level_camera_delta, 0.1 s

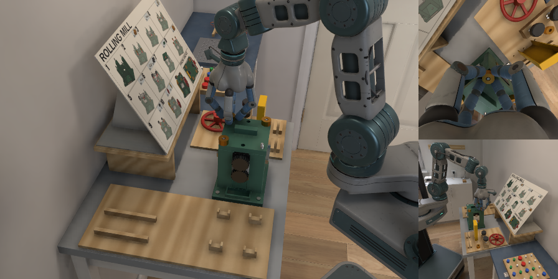R 58 677 933, 0 100 0, 99 0 -16, 24, tips 0 -20 157, 21 0 157, 0 23 158, -22 0 158. Base. Camera 849, 0 63 77, 100 0 0

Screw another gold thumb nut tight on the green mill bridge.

R501502500500500500506t500498499i503500500m500504500r498500499 B500500500
